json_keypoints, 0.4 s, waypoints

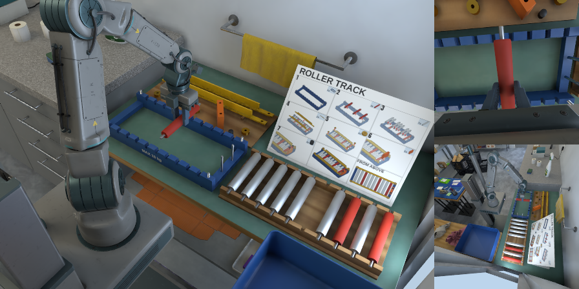R 446 57 128, 1 0 -100, 1 -100 0, 27. Base. Camera -247 -539 912, 59 39 -70, 56 -83 1
{"arm": {"points": [445.3, 56.7, 247.9, 446.1, 80.3, 128.0, 446.4, 33.3, 127.9]}, "base": [0.0, 0.0, 0.000]}

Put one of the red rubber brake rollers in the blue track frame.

{"arm": {"points": [444.9, 179.0, 232.0, 445.6, 189.2, 112.0, 445.7, 169.2, 112.0]}}
